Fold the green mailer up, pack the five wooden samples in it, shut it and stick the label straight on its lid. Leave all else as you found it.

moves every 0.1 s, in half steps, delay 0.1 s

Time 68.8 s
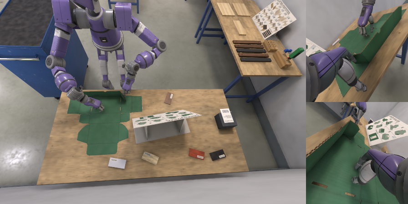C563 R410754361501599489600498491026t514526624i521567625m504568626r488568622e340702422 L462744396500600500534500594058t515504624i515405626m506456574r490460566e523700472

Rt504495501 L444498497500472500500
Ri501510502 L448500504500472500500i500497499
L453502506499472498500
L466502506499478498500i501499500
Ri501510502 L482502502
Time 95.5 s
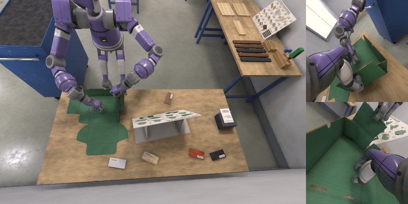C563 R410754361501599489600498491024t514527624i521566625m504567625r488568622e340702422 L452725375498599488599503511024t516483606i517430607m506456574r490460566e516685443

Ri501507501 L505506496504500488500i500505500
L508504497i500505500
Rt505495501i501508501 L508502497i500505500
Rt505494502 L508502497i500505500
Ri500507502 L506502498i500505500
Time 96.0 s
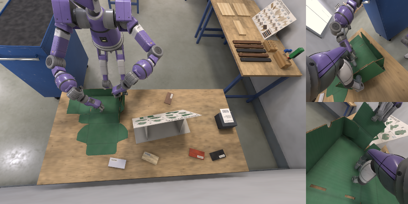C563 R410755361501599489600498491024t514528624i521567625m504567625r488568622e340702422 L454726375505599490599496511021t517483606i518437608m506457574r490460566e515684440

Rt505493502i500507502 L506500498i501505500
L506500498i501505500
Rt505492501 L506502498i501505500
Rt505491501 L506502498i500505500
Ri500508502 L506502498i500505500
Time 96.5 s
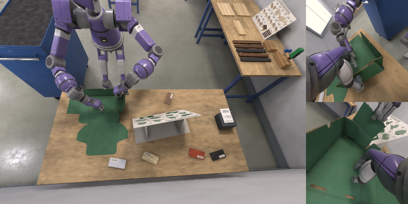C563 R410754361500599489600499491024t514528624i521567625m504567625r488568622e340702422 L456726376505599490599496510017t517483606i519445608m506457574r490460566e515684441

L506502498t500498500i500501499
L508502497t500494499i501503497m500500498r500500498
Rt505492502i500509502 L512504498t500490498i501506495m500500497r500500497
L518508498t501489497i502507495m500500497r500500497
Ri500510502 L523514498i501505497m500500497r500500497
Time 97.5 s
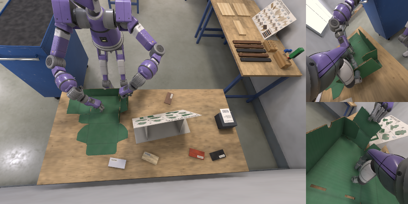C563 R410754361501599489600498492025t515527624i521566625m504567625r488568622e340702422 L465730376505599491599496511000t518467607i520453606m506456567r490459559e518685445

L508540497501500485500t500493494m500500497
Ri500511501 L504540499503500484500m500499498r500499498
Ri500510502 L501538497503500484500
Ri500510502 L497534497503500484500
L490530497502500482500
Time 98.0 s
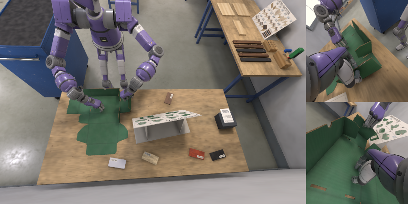C563 R410755361500599489600499491026t515527624i521567625m504567625r488568622e340702422 L467740376519598492598482510000t518466607i520453606m507456563r490457556e517686444

L488524496502500482500e487496481
L490514497500500489500i503511491r500499500
L497506497501500496500
hold
hold
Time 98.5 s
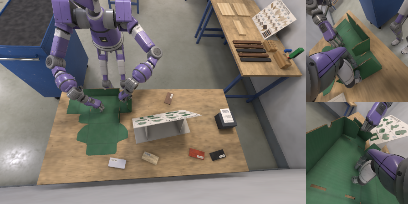C563 R410755361500599489600499492026t515526624i521567625m504567625r488568622e340702422 L466744376529596493595472510000t518467607i520453607m507455563r490457556e514686440

Ri500511503 L501494497499500504500t500497498i502506495
L501486497498500507500t500500499i500501500
Rt504492502 L497480497498500507500t500501500i500499500
Ri501512502 L490474495500500506500t500502500i500498501
L479470495501500502500t500503500
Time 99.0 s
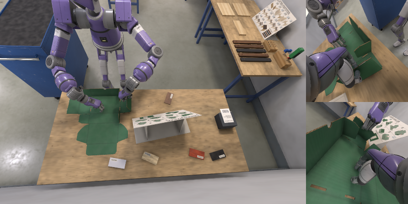C563 R410754362501599489600498491027t516525625i521567626m504567625r488568622e340702422 L465740376524597492597476510000t518468607i520452607m507455563r490457556e515685441

Rt502494501 L470470494501500497500t500503500i499497501
Ri501512501 L470474494t500508500i498488501m500501504r500502504
L475478494t499514499i498482500r500503506
Rt501494501 L485484495498500511500t496519500i498479499m500501507r500503507
L496490495494500524500t496518503i498485499m500500506r500501505
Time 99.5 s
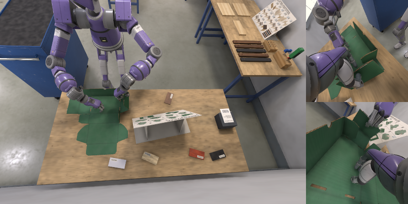C563 R410754361500599489600499491027t517526624i521568626m504567625r488568622e340702422 L458732376524597492597477510019t517480607i518436608m507457567r490459561e513683438

Rt500494501 L506494498493500528500m500500506r500500504
L506496498492500531500t499504501i499497500
L505496496492500531500t501497502
Rt499494501 L505498496492500531500t501494502
L505498496494502530500t501494502
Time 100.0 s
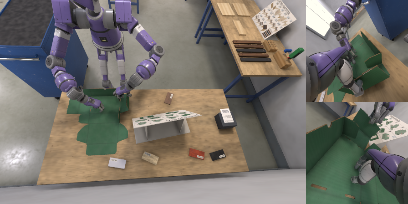C563 R410754361500599489600499491027t517526624i521568625m504567625r488568622e340702422 L458730375497599485599504511037t514493611i516425607m507457574r490460566e518686445

L508496497493500528500t501495501
Rt499494501 L523486498492498524500
Rt498494501 L540474500493498517500t501497500
L534454500495500515500t500499500
Ri500510502 L518444498496500512500t500501500e516478509
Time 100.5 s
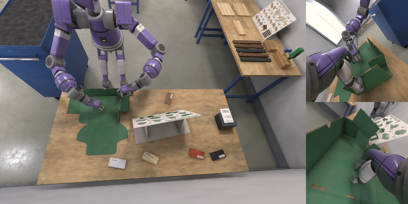C563 R410754361500599489600499491027t516526624i521568625m504567625r488568622e340702422 L463724376476595479596526510031t515487612i516425607m507457574r490460566e522689453

Rt498495501 L505464496500500506500t500501498
Rt497495501 L502488495t500499496
Lt501497495
Lt501496496
Ri501510501
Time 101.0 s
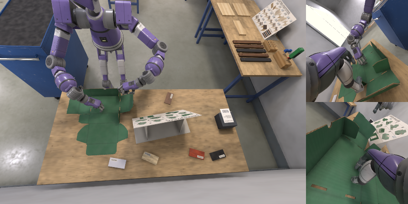C563 R410754362500599489600499491027t516526624i520568626m504567625r488568622e340702422 L464718376472593478595531510029t516485608i516425607m507457574r490460566e524686454

Lt500500503i499496506
Rt497495501 Lt503508512i498487514
Rt497495501i502510502 Lt500518517i499477516
Ri502509502 Lt497524512i500476509
Lt498520504i501486502
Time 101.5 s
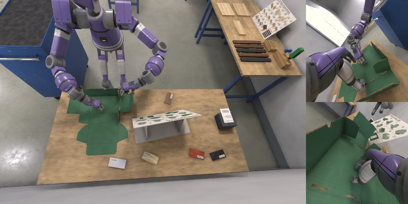C563 R410754362500599489600499491027t516526624i521568625m504567625r488568622e340702422 L464718376472593478595531510051t518496622i514403624m507457574r490460566e524686454

Rt496495501 Lt499510499i501495499
Lt500504499
hold
Rt495495500
Lt500501500
hold
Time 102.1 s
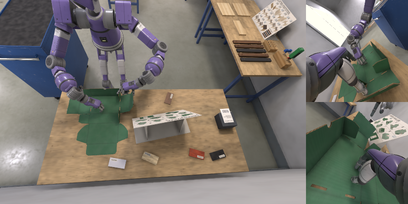C563 R410754362500599489600499491027t516526624i521568625m504567625r488568622e340702422 L464718376472593478595531510069t515512623i515399625m507457574r490460566e524686454

Ri501509502
R495532504t495493501i501512502m500503500r500503500 Lt500498500i500501500
R495514504t495487501i501519501m500509501r500508500 L490504495501500497500t500493501i500506500
R495490504t495479500i502527500m500514500r500513500e490488495 L475506494504500494500t500488501i500510500
R497474503t499479499i502533497m500516500r500514500 L451510494509500490500t500485501
R497462499t503486499i500520497m500517500r500517500 L430514495514498484500t500486500i500509499
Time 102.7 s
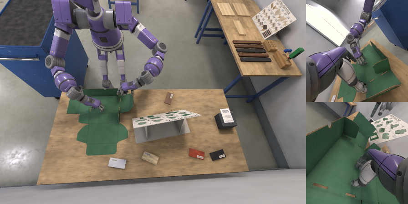C563 R409754362499600490600500491051t511513625i522583627m504576626r488576622e338701422 L462718375474594479595529510059t515505624i515407626m507457574r490460566e523686453

R494450500t504489500i499508500m500517500r500517500 L418518496515498482500t500487500i500511500
R491432499t503488500i499504501m500517500r500518500 L411520494515500482500t500487500i500512500
R485428505500502500500t502489499i499503500m500514500r500511500 L413522493515500482500t500491500i500507500
R478434516502506499500r500508499 L415524495516498479500t500501500i500501500
R466450536504514499500 L427534497513498483500t500499500i500502500
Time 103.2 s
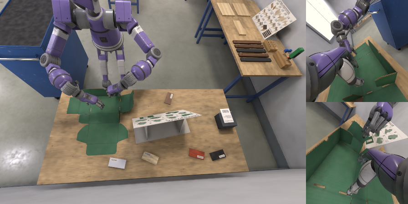C563 R407738362499599489600500491096t515490624i521605625m504603626r487603622e334696421 L441723374490599492598511514030t515485624i515422625m507457574r490460566e511687438

R456472554504522499500 L445546496509498488500t500492499i500510499e454506468
R446488568506526498500r500501500 L468564499506500494500t501475495i502526494m500500497r500500498e469516486
R442494576506530498500 L487578500t500499500i500499500m500500501r500500501
R441498579506530498500 L498584501r500500501
R439498579506530498500 L500582500
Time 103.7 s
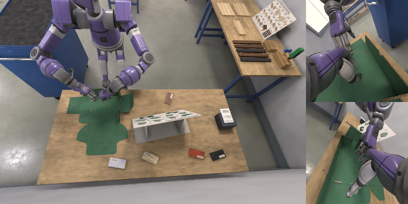C563 R395730378499600493595499470096t515488623i521606624m504606626r487607621e315693432 L428738374500600501599500515008t516470622i516438623m507457572r490460565e499691431

R438498580506530498500e425460576 L501572502
R441498577506530498500 L501554502
R441498577508530497500 L500544500
R445498571508528497500 L500534500
R456500554506522500500 L503528501
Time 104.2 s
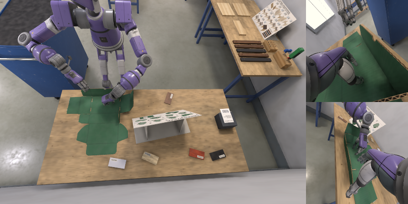C563 R378729399500600497583499444096t515488623i521606624m504606626r487607621e296682454 L428755374499600500599501515027t516483624i515425625m507457575r490460566e496698433

R468502535504516501500 L503532501
R484502514 L504534501t499498501i499498501
L505534502
Lt499496500i499500500m500500499
R501502496 Lt499491499i500504499m500500498r500500498
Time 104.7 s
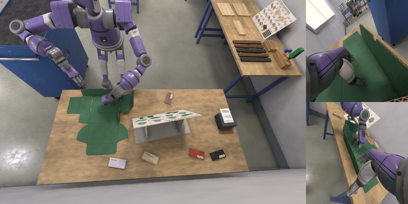C563 R371729409500600500575500434096t515488623i521606624m504606626r487607621e290671463 L428755374500600500599500515028t516485624i516427625m507457575r490460566e495698433

Li500505499m500500497r500500497
Rm500496500 Lm500500497r500500497
Ri498500500m500478496r500484502 Lm500500497r500500497
Ri496500500m501451480r500457492 Lm500500497r500500497
Ri495500500m502446457r502439465
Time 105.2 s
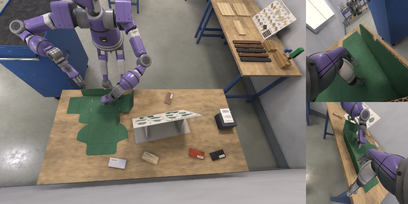C563 R371729409500600500575500434095t515488623i520606624m504590624r487596623e290671463 L428755374500600500599500515028t516485624i516427625m507457570r490460562e495698432

Rm502466457r503454448 Lm500500497r500499497
Rm501488474
Lm500500497r500499498
Rm500499495r500499493
Rt500501500i500498500r500500495 Lt499490499i500506499m500499498r500499498
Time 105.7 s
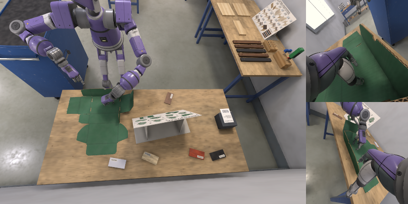C563 R371729409500600500575500434072t515488623i516605624m506544578r490540570e290671463 L428755374500600500599500515028t516485624i516427625m507457566r490458558e495698432

R499508496t499504501i499495501 Lt500485499i501510499m500499498
R497518497t499506501i499495501 Lt500485498
R497532497t500506502 Lt499487499m500499498r500499499
R497544497t500517503i500490502m500500498r500501498 Lt499490499i500502500
R499546496t500502500i500504499m501500500r500501500 Lt499492499i500499500
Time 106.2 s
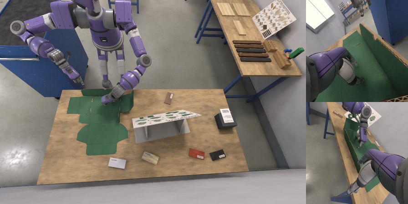C563 R371734409500600500575500434060t515495625i515594627m506544574r490540566e290672463 L428755373500600500599500515025t517483624i516431624m507455563r490457556e495698432

R499548498t500509501i500497500m500500499r500500499 Lt498493500i499498501m500501502r500501501
R501540497t501522500i501481500m500500498r500500498 Lt498495500i499497501m500501503r500501503
R499526496t502538497i502464498m500500497r500500497 Li499496501m500501504r500502504
R495520485500504500500t500488498i500515497m500500502r500500502 Lt499496500m500500504r500501504
R490520472500510500500i499531497 Li500495501m500500504r500501503
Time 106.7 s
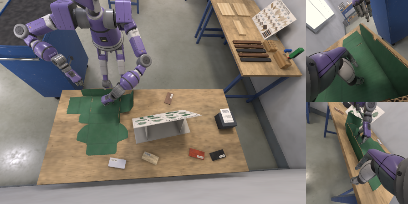C563 R370744409500600500575500434011t516527625i516562628m506544571r490541563e291677463 L428755373500600500599500515025t517483624i516431624m507456566r490458559e495698432

R494514460500518500500i499532497 Lt499497500m500500503r500501502
R505504454500526500500 Lm500500503r500501502
R516498450500530500500 Lt498497500i499495501r500500502
R528494447500530500500i500505498
R539492450500528500500i500506497 Li499494501m500500501r500500501
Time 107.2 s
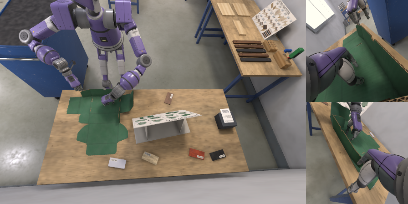C563 R371745398500600500560500420057t515496625i515592627m506544574r490540566e294685460 L428755373500600500599500515025t517483624i516431624m507456571r490459563e495698432

R549492454498528501500i500508496e550558456
R556492471498528501500i500508496 Lr500500501
R559492487500528500500i500507497 Lm500500501
R558496500500528500500
R552498509498528501500
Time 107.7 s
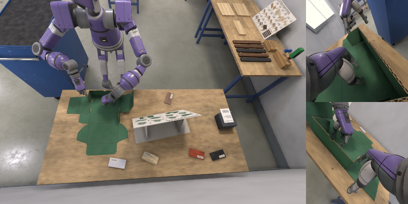C563 R385743391500600500536500407061t515496625i515600623m506544574r490540566e308701450 L428755373500600500599500515025t517483624i516431624m507456572r490459564e495698432

R547502513500528500500i500501500
R540502511501526502500i500500501
R525502506501516502500i500498502
R511502502500506500500
Ri501497502
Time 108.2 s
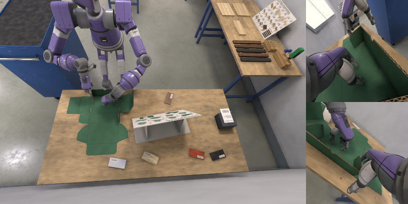C563 R395743393500600500515500401061t515496625i514601624m506544574r490540566e322712446 L428755373500600500599500515025t517483624i516431624m507456573r490459564e495698432

Ri501497501
hold
Ri501498500
R501504496
R500504494
hold
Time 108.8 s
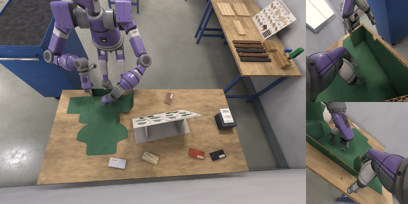C563 R395743394500600500515500401059t515496625i515597625m506544574r490540566e322713446 L428755373500600500599500515025t517483624i516431624m507456573r490459564e495698432

R501502496
hold
Ri500501500
Rt500504500i500495500
R504502494
R505502492t500504500i500495500
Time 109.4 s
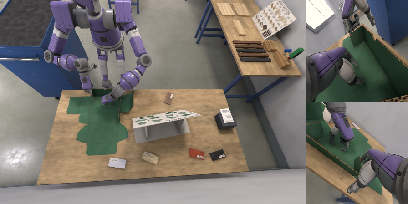C563 R395743393500600500515500401056t515498625i515594625m506544574r490540566e322713446 L428755373500600500599500515025t517483624i516431624m507456573r490459564e495698432

R505504492t500504500i500495497
R505504492t500504499i500495495
R508502493t500504497i500495492
R510502492t500504494i500496492
R510504492t500504493i501495493
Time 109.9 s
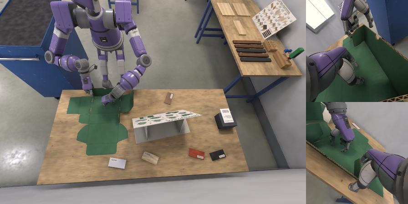C563 R397743392500600500515500401044t515505623i515585618m506544574r490540566e324713445 L428755373500600500599500515025t517483624i516431624m507456573r490459564e495698432

R508504493t500503494i501495493
R506504494t500505491i501495493
R506506494t500505492i501496495
R508506493t500504495i501495498
R508504493t500498503
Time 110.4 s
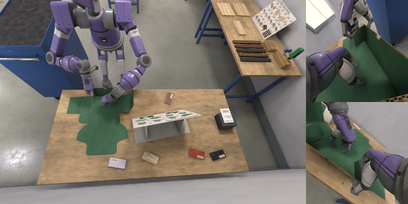C563 R399744391500600500516500401034t515512610i516578608m506544574r490540566e326714444 L428755373500600500599500515025t517483624i516431624m507456573r490459564e495698432

R506504494i501495500
R506504494i501495500
R506504494i500495500
R506502494t500511497i500494498m500500499r500500499
R505502496t501523493i502487493m500500497r500500497
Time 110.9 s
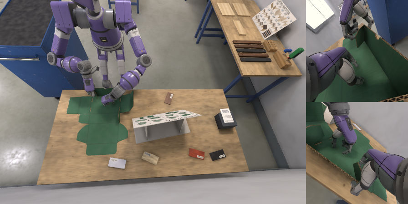C563 R400744390500600500516500401032t515510614i517570608m506544574r490540566e328715443 L428755373500600500599500515025t517483624i516431624m507456573r490459564e495698432

R505502496t503532489i504480489
R505504496t503523493i503484492m500500497r500500497
Rt502510493i501491499m500500497r500500497
R505504496t502504495i501494502m500500497r500500497
R505506496t502506494i501494501m500500497r500500497
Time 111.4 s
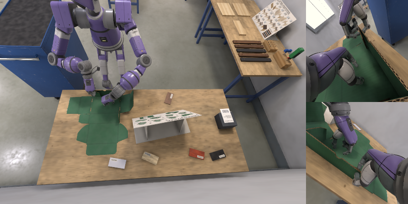C563 R401745390500600500515500401002t517533607i520555601m506544569r490540562e329715443 L428755373500600500599500515025t517483624i516431624m507456573r490459564e495698432

R505506496t502509494i501493499m500500497r500501497
R505508496t502512493i501490495m500500497
R506510494t503513491i502487492m500500497r500501497
R506512494t503512492m500500497
R506512494t504520489i504479489m500501498r500501498
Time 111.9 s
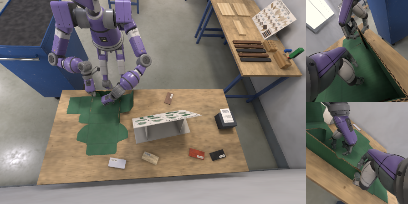C563 R401745389501600499515499401001t517534606i520555604m506544565r490542557e330715442 L428755373501600500599500515025t517483624i516431624m507456573r490459564e495698432

R505512492
R505512492
R507514495
Rt505521487i505480486r500501500
R506516498
hold
Rt504522484i504481487
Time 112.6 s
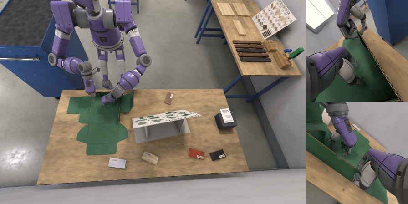C563 R402744387501600499515499401001t516533608i519553606m506545563r490543556e330715441 L428755373501600500599500515025t516483624i516431624m507456573r490459564e495698432

Rt503515491i503488493
R506512498t500503499i500497499
R506506498t500499500i500501500
R506488498t500498500
R504472499t501497500i500502500e502488482
R501462496t501497500i500502500
R498462494501498502500t500493500i498510500m500499503r500499503
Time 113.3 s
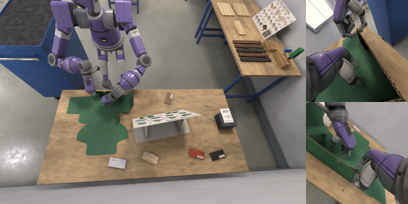C563 R402740388500600500515500401005t516530608i519555606m506545563r490543556e331714440 L428755373500600500599500515025t517483624i516431624m507456573r490459564e495698432

R498456488499494503500t500488499i498515501m500499507r500498506
R494458479496488501500t499488500i498517501m500498507r500497507
R485470465492478503500t499494499m500500506r500498506
R481490454489472504500t500499499m500500504r500499504
R478502446487468505500
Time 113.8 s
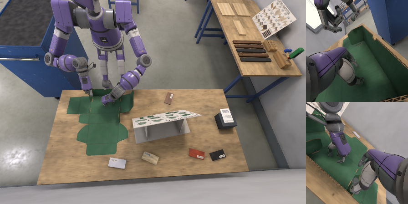C563 R400730382498600495528495404027t516517607i517575607m506543572r490540564e329709435 L428755373500600500599500515025t517483624i516431624m507456573r490459564e495698432

R478506444485466505500m500500502
R476508445485464505500r500500501
R476508447485464505500
R476508447485466505500
R478508444487466505500
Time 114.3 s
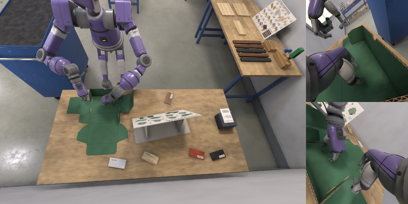C563 R394731368497598480558486419027t516518607i517575607m506543574r490540566e320702436 L428755373500600500599500515025t517483624i516431624m507456573r490459564e495698433

R478510444487464505500
R476508445486466503500
R476510445484466504500
R476508445485464505500
R476508445485464505500
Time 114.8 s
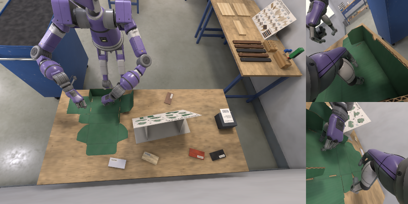C563 R388733353501594466581480445027t516518607i517575607m506543574r490540566e315695434 L428755373500600500599500515025t517483624i516431624m507456573r490459564e495698433

R476508445485466505500
R476510445485466505500
R479512448487466505500
R481524458489472506500
R487538469492480507500
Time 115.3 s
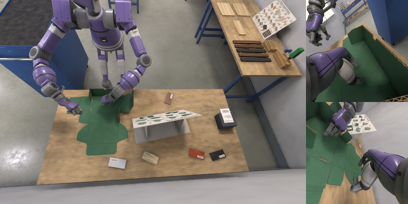C563 R381734339509589456595479476027t516518607i517575607m506543574r490540566e318691428 L428755373500600500599500515025t517483624i516431624m507456573r490459564e495698433

R491556480496488508500
R495566491500496506500
R496570495500500506500
R497564497500500506500
R499548496
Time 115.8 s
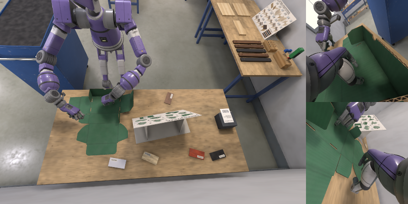C563 R379750336507589454597484483027t516518607i517575607m506543574r490540566e326697426 L428755373500600500599500515025t517483624i516431624m507456573r490459564e495698433

R499538498501500504500e510506498
R501538497e512506498
R505534496
R512522498
R515508499
